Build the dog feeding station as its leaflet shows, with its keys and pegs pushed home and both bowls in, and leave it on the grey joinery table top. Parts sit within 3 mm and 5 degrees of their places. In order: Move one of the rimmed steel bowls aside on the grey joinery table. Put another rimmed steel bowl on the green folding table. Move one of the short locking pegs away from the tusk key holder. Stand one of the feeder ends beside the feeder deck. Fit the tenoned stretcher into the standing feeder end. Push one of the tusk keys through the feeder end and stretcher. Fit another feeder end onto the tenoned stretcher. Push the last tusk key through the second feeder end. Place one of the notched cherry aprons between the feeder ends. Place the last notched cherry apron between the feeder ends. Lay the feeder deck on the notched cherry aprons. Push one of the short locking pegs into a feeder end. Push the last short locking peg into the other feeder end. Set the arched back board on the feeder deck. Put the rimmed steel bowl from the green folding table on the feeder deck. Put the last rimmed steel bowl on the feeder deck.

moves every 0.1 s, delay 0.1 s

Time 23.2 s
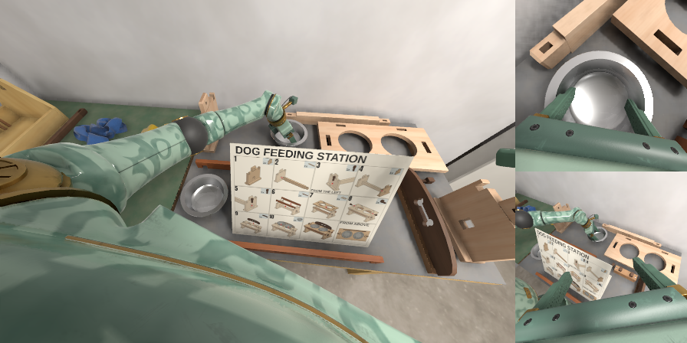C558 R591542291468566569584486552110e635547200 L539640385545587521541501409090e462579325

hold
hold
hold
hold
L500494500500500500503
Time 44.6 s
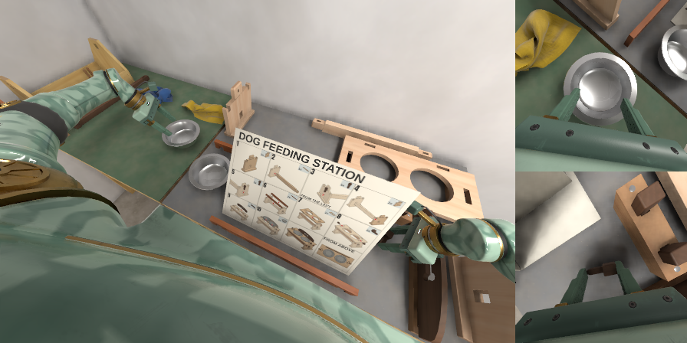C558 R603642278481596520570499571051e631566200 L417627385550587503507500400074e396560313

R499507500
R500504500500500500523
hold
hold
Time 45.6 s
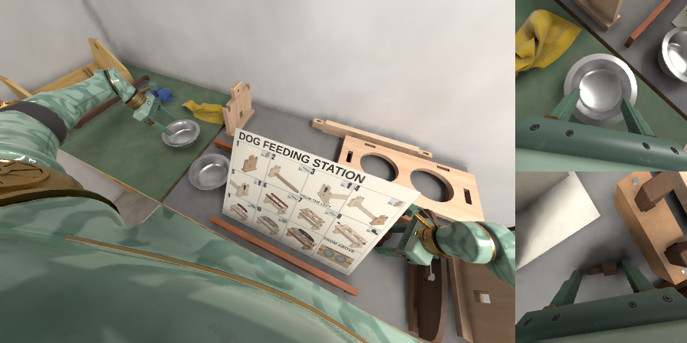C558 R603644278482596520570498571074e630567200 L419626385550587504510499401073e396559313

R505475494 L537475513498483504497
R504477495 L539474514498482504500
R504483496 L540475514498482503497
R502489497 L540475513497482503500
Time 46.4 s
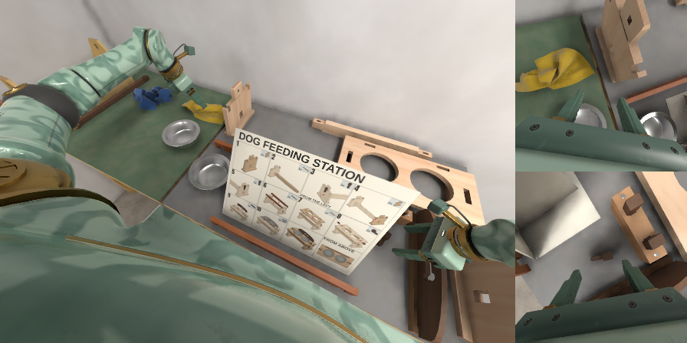C558 R606631275482596521570498571074e632559195 L452605397532593520559497419060e404556321

L539475513497482504494
L539475513498482504500
L539475513498482504500
L535481512498484503500
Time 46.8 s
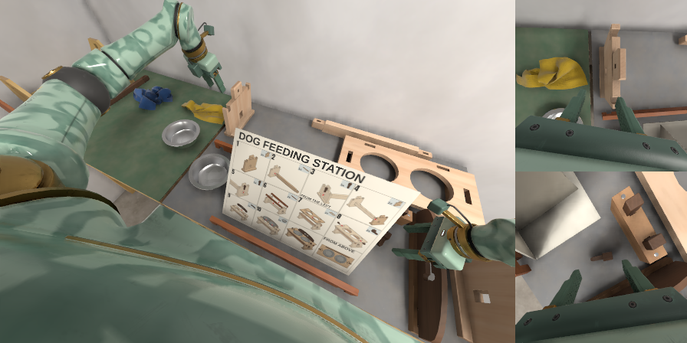C558 R605631275482596520570498571074e632559196 L470594403521595523579497439054e418553330

L530489511498487503500
L518501508499493502500
L507508504500498500497
L501508502501500500497
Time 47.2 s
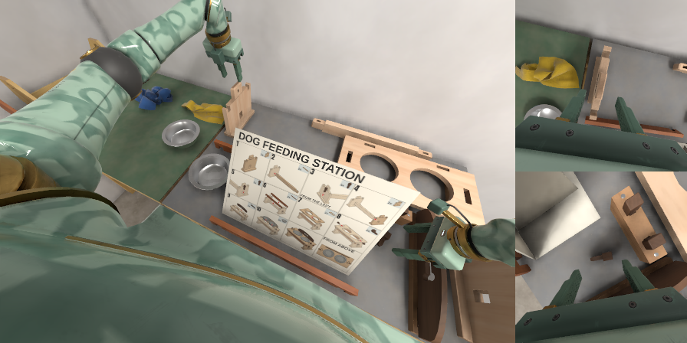C558 R605631275482596521570498571074e632559196 L482589407513596523589499455054e434548336

L499505501501500500500
hold
hold
hold
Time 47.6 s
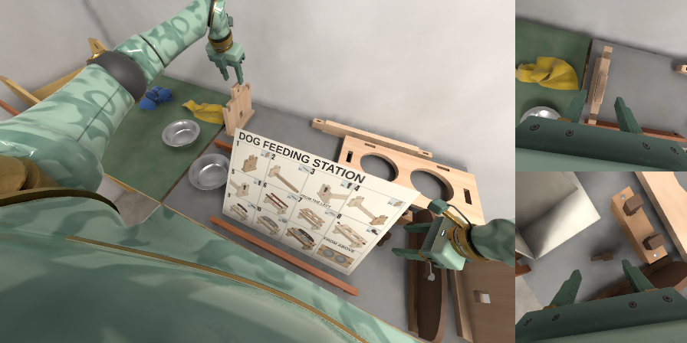C558 R605631275482596521570498571074e632559196 L483592408513596524589499455051e435550336

hold
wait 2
L501508502
L502518505
L503523506
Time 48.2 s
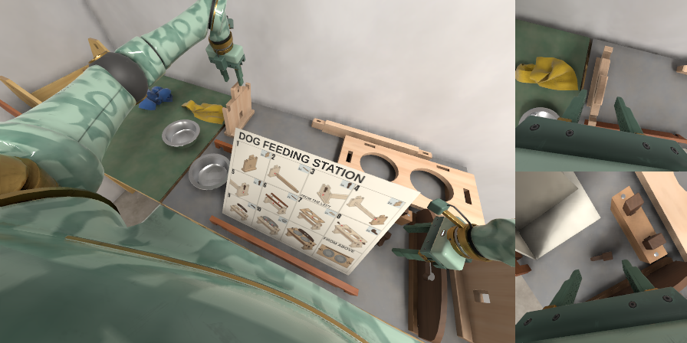C558 R605631275482596521570498571074e632559196 L483594409513596524589499455051e436550336

L502523506
L502520505
L501516504
L501511502
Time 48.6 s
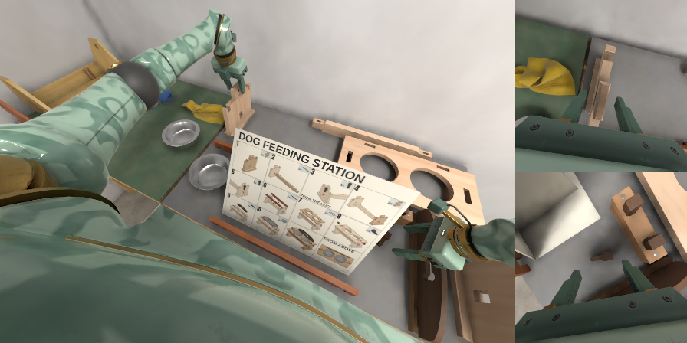C558 R605631275482596521570498571074e632559196 L484604412513596524589499455051e440554336

L501506501
L500503501
hold
hold
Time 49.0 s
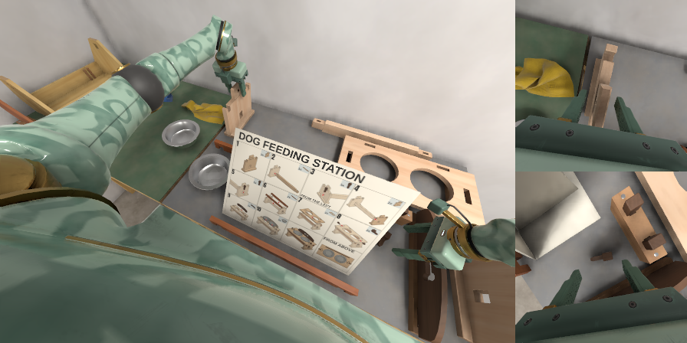C558 R605631275482596521570498571074e632559196 L484607412513596524589499455051e442555335

L500499499500500501460
L500499499500500501460
L500499500500500500466
hold
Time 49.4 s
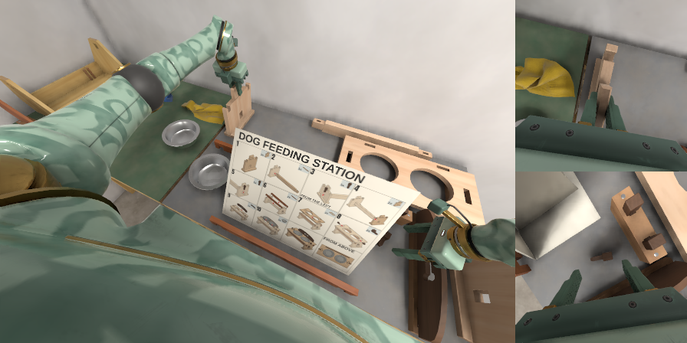C558 R605631275482596521570498571074e632559196 L484607412512596524589500455016e442555336

L500498500
L500491500
L500484500
L500480499
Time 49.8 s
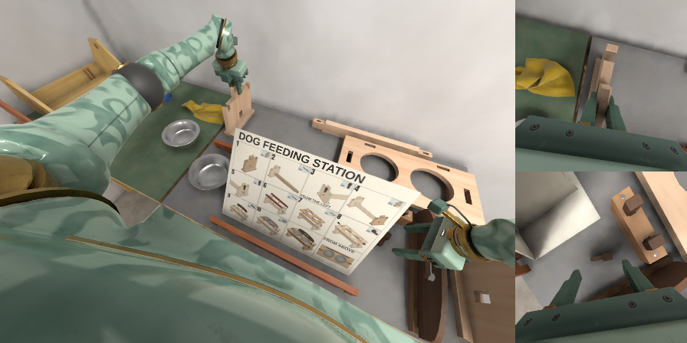C558 R605631275482596520570498571074e632559195 L484605412512596524589500455016e442555335

L500480498
L500486499
hold
hold
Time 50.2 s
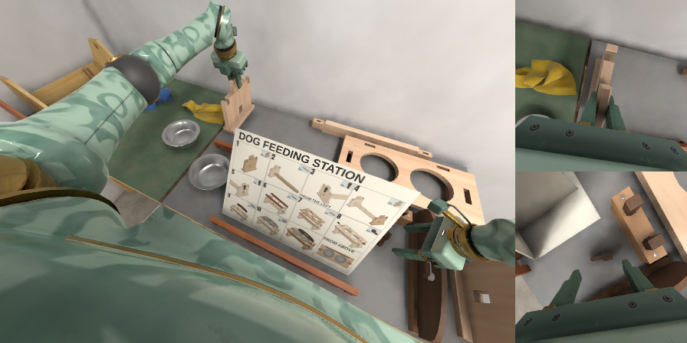C558 R605631275482596521570498571074e632559195 L484599412512596524589500455016e441551336

R500487508 L490489491
R500473517 L480479481
R499464522 L473475473
R499460526 L472476465
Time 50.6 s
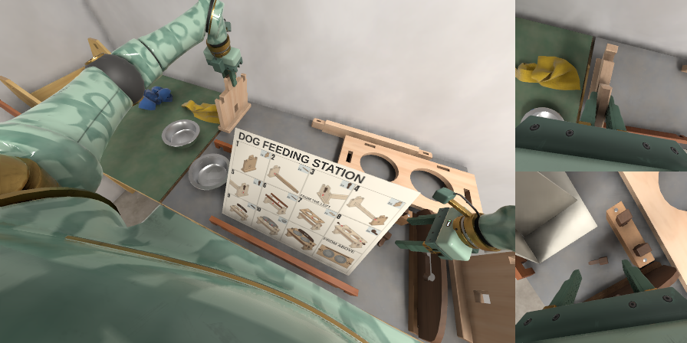C558 R606623280482596521570498571074e633559198 L479594407512596524589500455016e434551335

R499458527 L473479460
R499457527 L475482457
R500458527 L477486458
R500458528 L480489460
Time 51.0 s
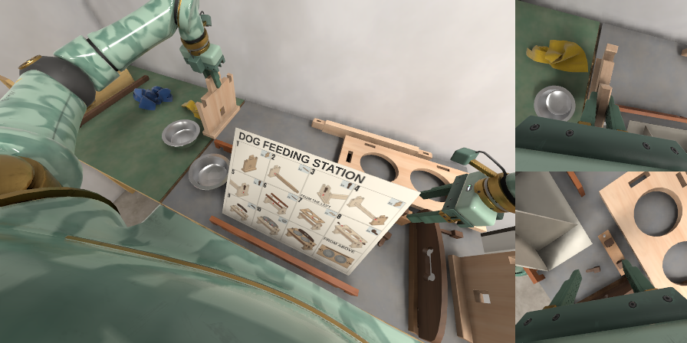C558 R605605292481596521570498571074e634557209 L468586390512596525589500455016e413548328

R499460526 L485491468
R499465523 L490493477
R500473518 L494495486
R501481513 L497497492
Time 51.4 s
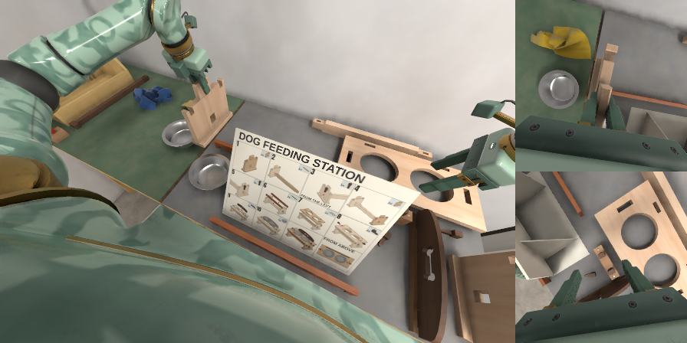C558 R605588303481596520570498571074e633552222 L462583378512596524589500455016e401546320

R500488507 L499498496
R500493503
hold
hold
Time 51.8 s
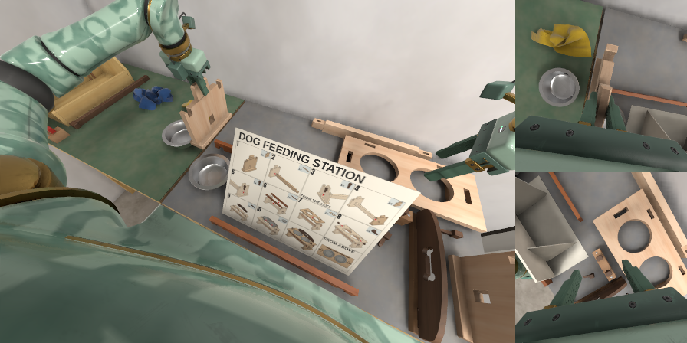C558 R605583306481596521570498571074e633549227 L461583377512596524589500455016e399546319

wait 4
R500499498
hold
hold
hold
B501500497
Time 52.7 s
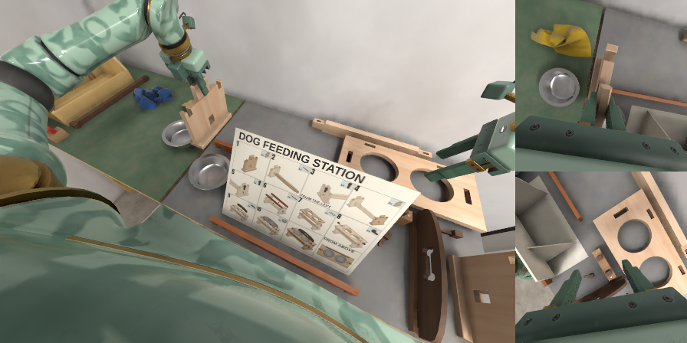C558 R605583306481596521570498571074e633549227 L461583377512596524589500455016e399546319

B502499489
B504497477
B506495465
B508494453
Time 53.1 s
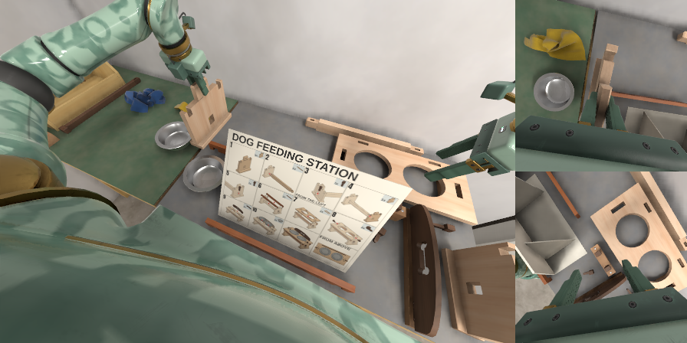C558 R605583306482596521570498571074e633549229 L461583377512596524589500455016e398546317

B510493445
B511492436
B512492430
B513491425
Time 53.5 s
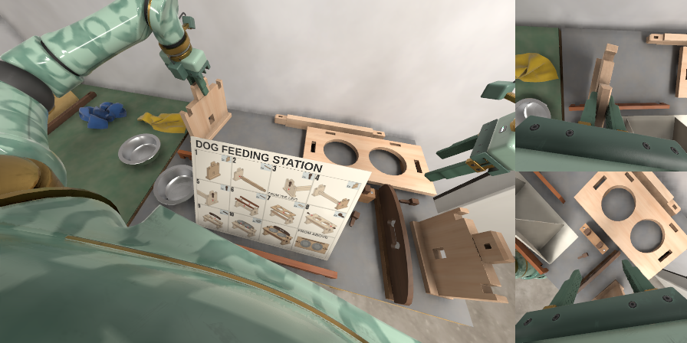C558 R605583306482596521570498571074e633549227 L461583377512596524589500455016e399546319

B513490425
B513490425
B512491428
B511491432
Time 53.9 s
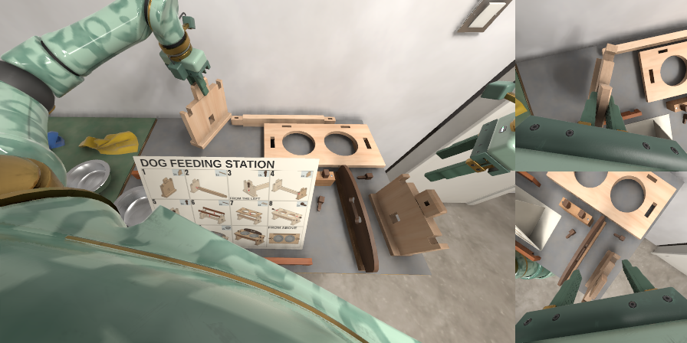C558 R605584306481596521570498571074e632549230 L461583377512596524589500455016e396546316

B511492437
B510494446
B508495456
B506496467
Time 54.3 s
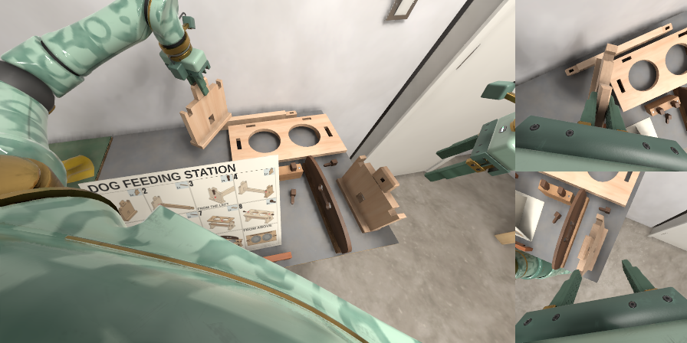C558 R605584306481596521570498571074e632549229 L461583377512596524589500455016e397546317

B504497477
B501498490
hold
hold
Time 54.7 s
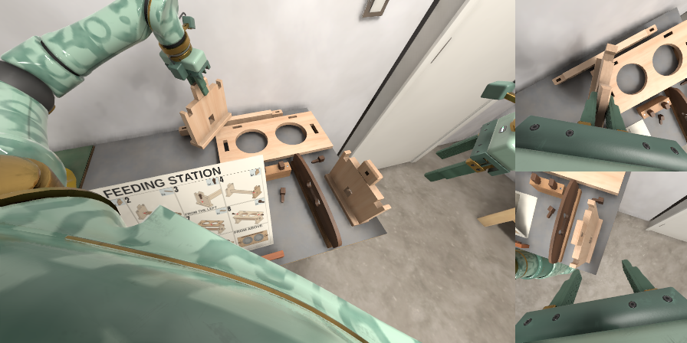C558 R605583306481596521570498571074e633549227 L461583377512596524589500455016e399546319

hold
hold
hold
hold
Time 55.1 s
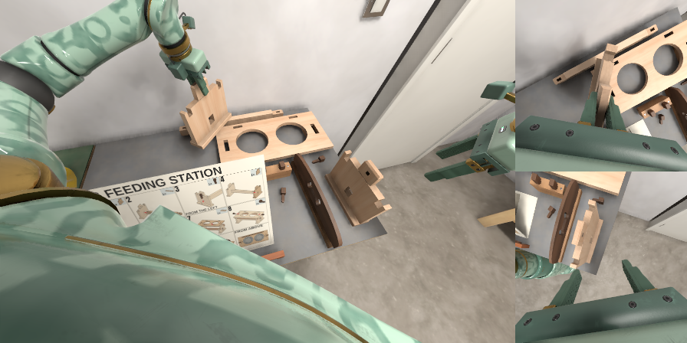C558 R605583306481596521570498571074e633549227 L461583377512596524589500455016e399546319

hold
L499488497500505500500
L498480495500510500500
L499482495500514500500
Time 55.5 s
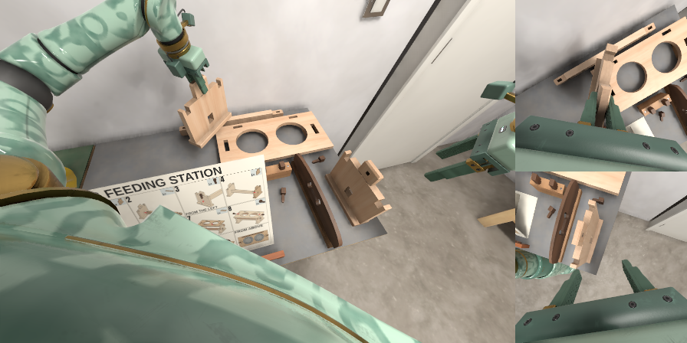C558 R605583306481596521570498571074e633549227 L461580376513596523587500450016e399545319

L500489497500517500500
L501493499500518500500
L501496500501518500500
L501496500501518500500
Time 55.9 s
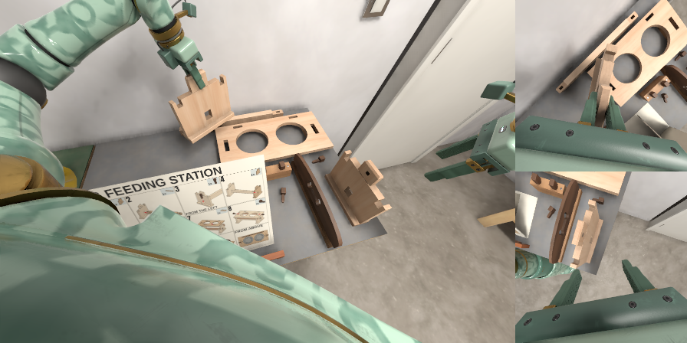C558 R605583306481596521570498571074e633549227 L461576376519596519571500430016e398543319

L500496500500518500500
L501496500500518500500
L501497500500518501500
L501496499500518501500
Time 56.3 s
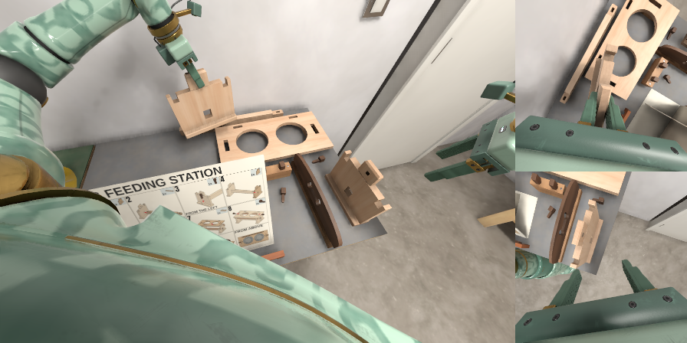C558 R605583306481596521570498571074e633549227 L461576376523596513548500412016e399543319

L500496499500518500500
L500496499500518500500
L500496499500518500500
L500496500500518500500
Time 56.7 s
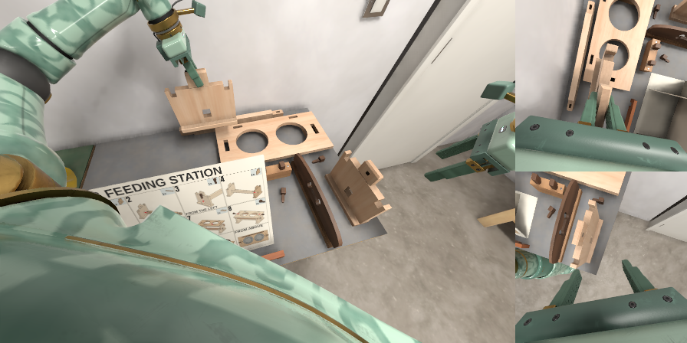C558 R605583306481596521570498571074e633549227 L462575376525597506522500402016e401542321

L500496500500518500500
L500496499501518500500
L500497499501519500500
L500497499500519500500
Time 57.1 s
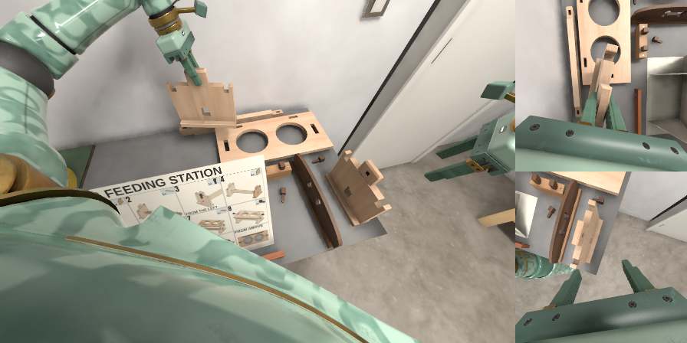C558 R605583306481596521570498571074e633549227 L462574376525597499494501400016e403540322

L500497498500518500500
L498497496500518501500
L497498494500519501500
L496499490500518500500
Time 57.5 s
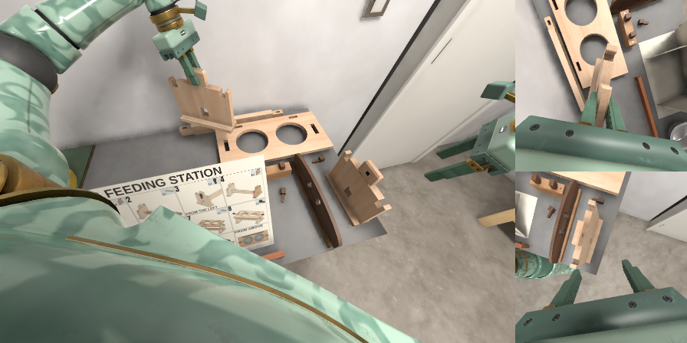C558 R605583306481596521570498571074e633549227 L461574375523597492465500406016e405539324

L495500486500518500500
L493501484500518500500
L491503481500518500500
L491505479499518500500
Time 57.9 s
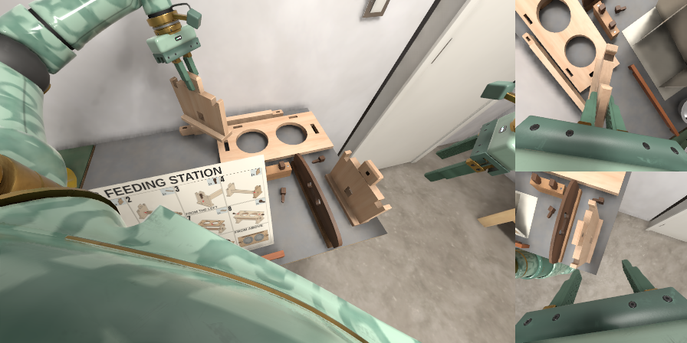C558 R605583306481596521570498571074e633549227 L459575369520597486441500420016e403538323

L491507479499519500500
L492510481500519500500
L492515484500518501500
L494521488500518501500
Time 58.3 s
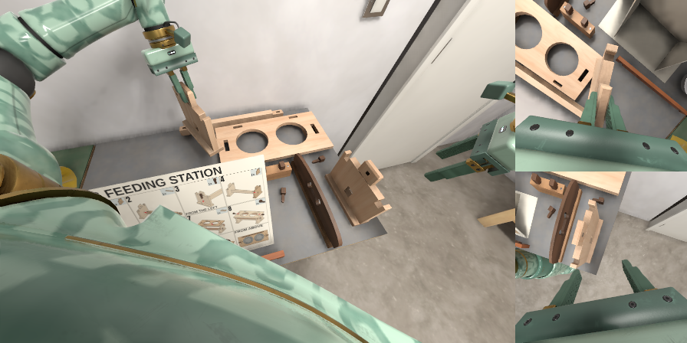C558 R605583306481596521570498571074e633549227 L455580361514597481420500440016e399538319

L496525492500518500500
L497529495499517500500
L498529498499515501500
L499523499500512501500
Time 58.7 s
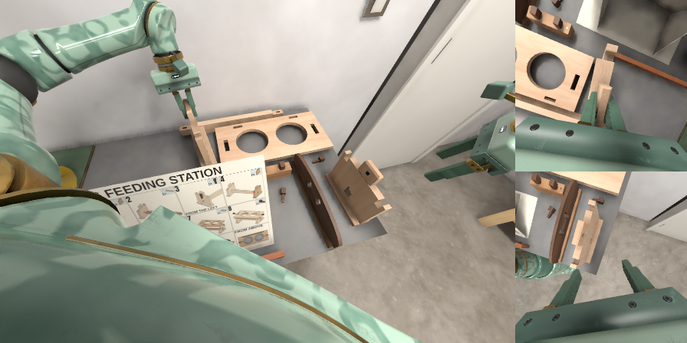C558 R605583306481596521570498571074e633549227 L453593358508597477407499463016e398541318

L500515499500508501500
L500508499500505500500
L500503499500503500500
L499500499
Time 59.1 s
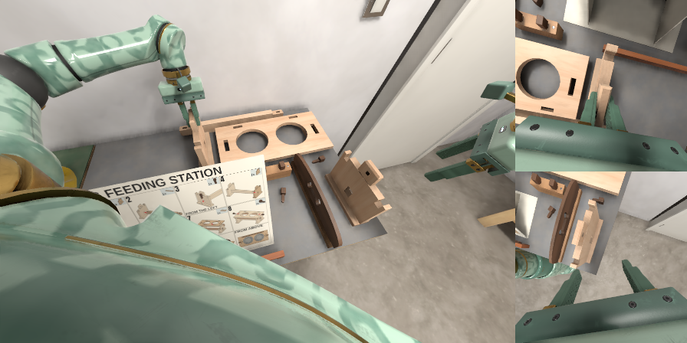C558 R605583306481596521570498571074e633549227 L453600358505597476403499475016e399543319

hold
L500498500
hold
L500499499
L501504498500500499500
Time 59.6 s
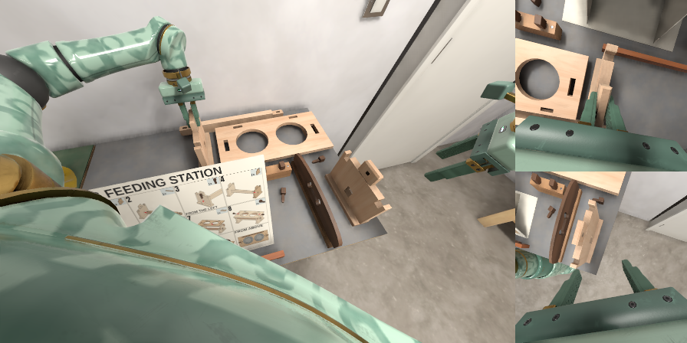C558 R605583306481596521570498571074e633549227 L453600358505597476403499475016e399543319

L502510496499501498500
L501511497499501498500
L501509498499500499500
L500506499
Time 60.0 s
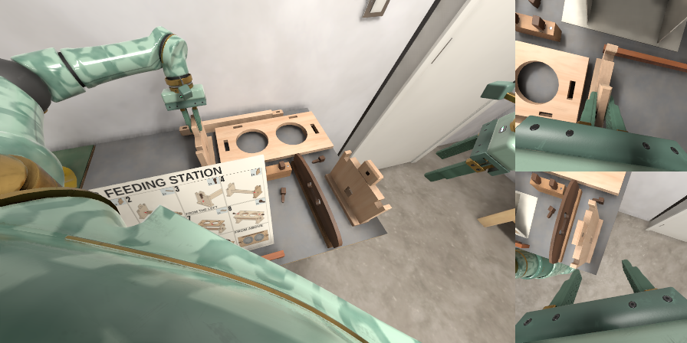C558 R605583306481596521570498571074e633549227 L454605357507597475403501476016e399545319

L500504499500500500522
hold
hold
hold
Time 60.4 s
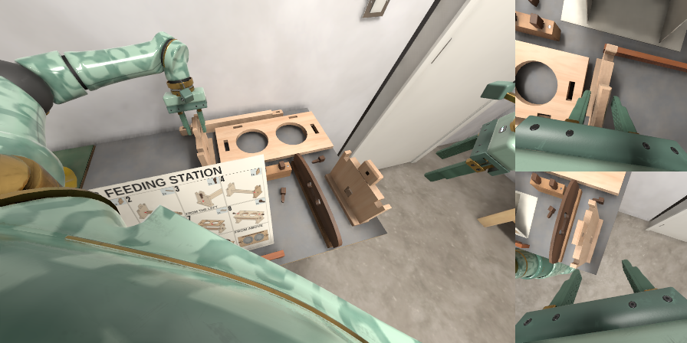C558 R605583306481596521570498571074e633549227 L454607357507597475403501476038e399546319

hold
hold
L499492502
L499484504
L498475506
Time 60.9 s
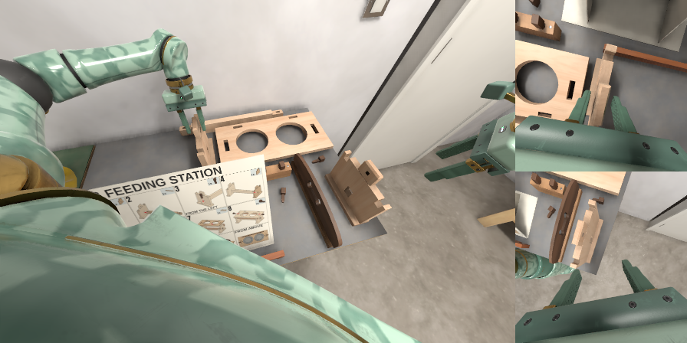C558 R605583306481596521570498571074e633549227 L453604358507596475403501476038e399545319

L499470509500499500500
L502474514501493500500
L505482518502486499500
L507490518502483499500
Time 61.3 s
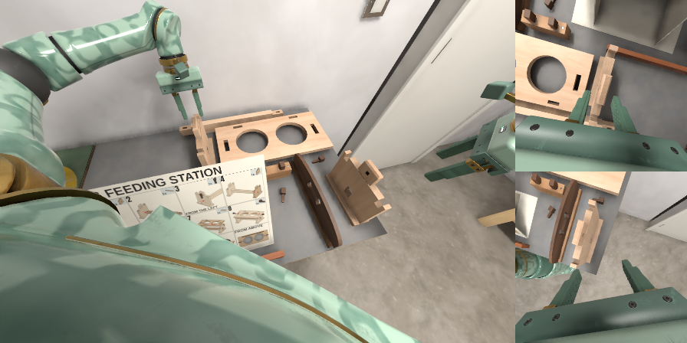C558 R605583306481596521570498571074e633549227 L454593363509597476405501469038e401542321

L508496517502482499500
L508499517502483499500
L508500517502483498500
L508502517503483498500
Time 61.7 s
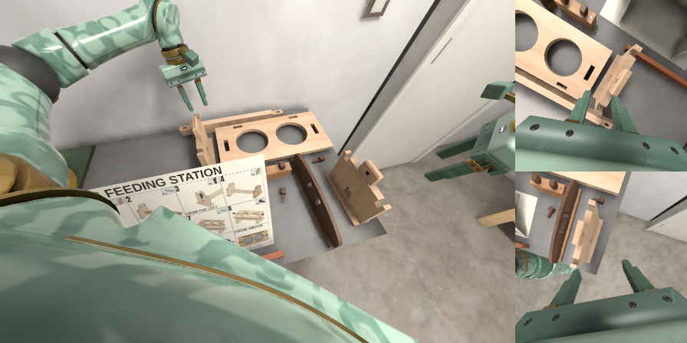C558 R605583306481596521570498571074e633549227 L457592371517597482417504445038e403542323

L507504516503482499500
L508505516503483499500
L508506516503483499500
L508507516502483499500
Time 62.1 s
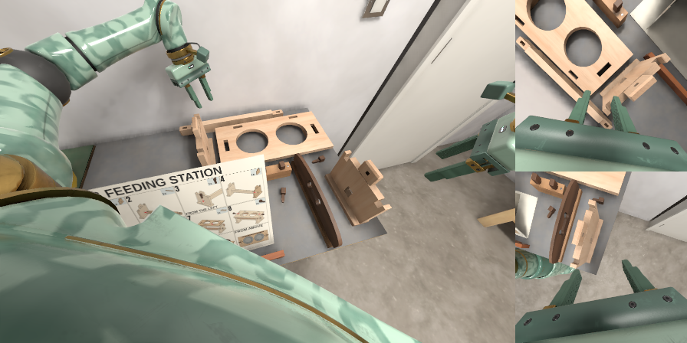C558 R605583306481596521570498571074e633549227 L461594378522597491435508425038e406544324

L508508516502482498500
L508509515503482498500
L507510515503483499500
L508511515503483499500
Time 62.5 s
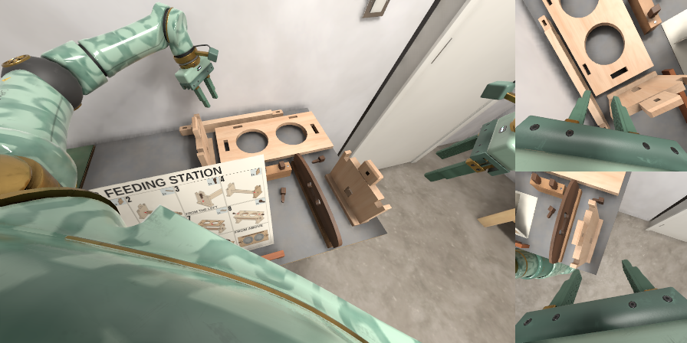C558 R605583306481596521570498571074e633549227 L465598385525597501457512410038e408547326

L508513515503483499500
L508514515503483498500
L508515514502482498500
L507517514502482499500
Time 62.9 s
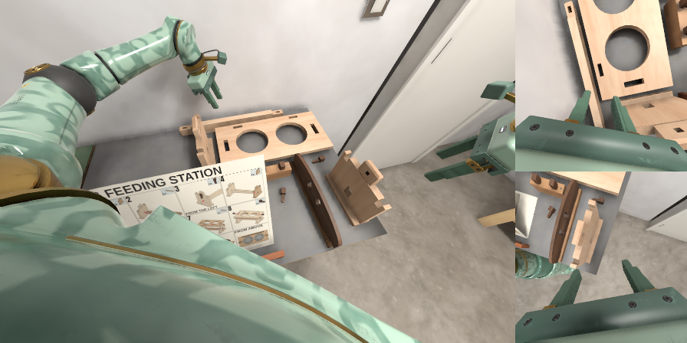C558 R605583306481596521570498571074e633549227 L468604392526596511483516403038e411551327

L507518513503483499500
L507519513503483499500
L508520513503483499500
L507522512502485499500
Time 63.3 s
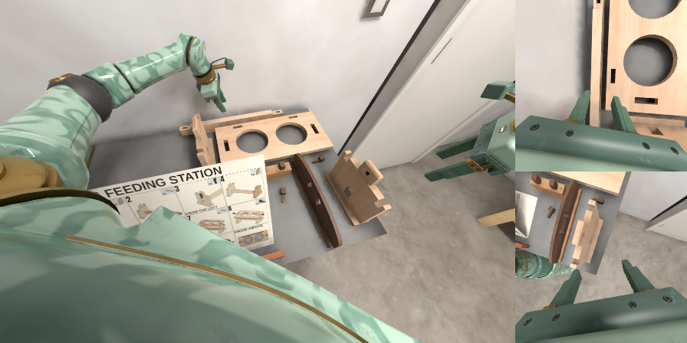C558 R605583306481596521570498571074e633549227 L472612398523595520509519402038e416556328

L507524511502488499500
L505519508502493499500
L503513504
L501507502
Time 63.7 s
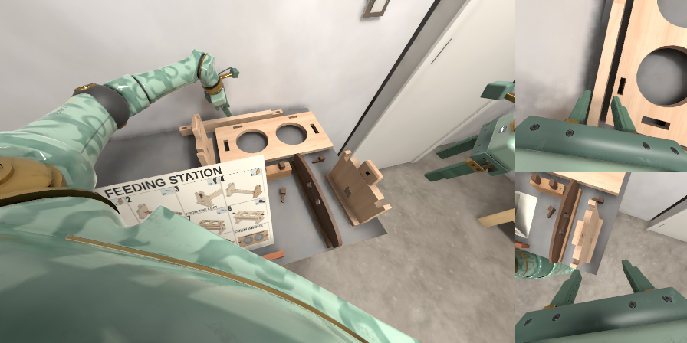C558 R605583306481596521570498571074e633549227 L474622402521594526524520405038e421561329

L501504501
hold
hold
hold
L501507501500500501500
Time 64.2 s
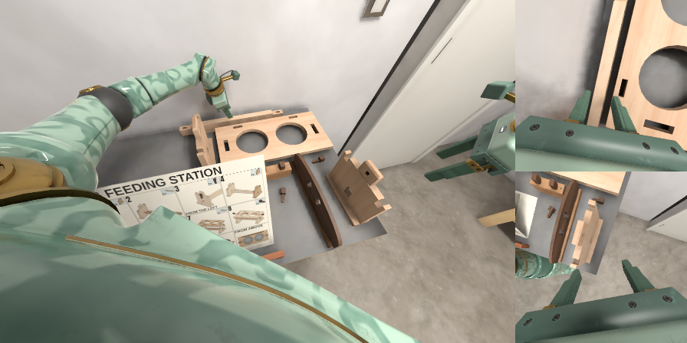C558 R605583306481596521570498571074e633549227 L475623403521594526524521405038e423563329

L503516504
L505520505
L505519505500501501500
L504516504
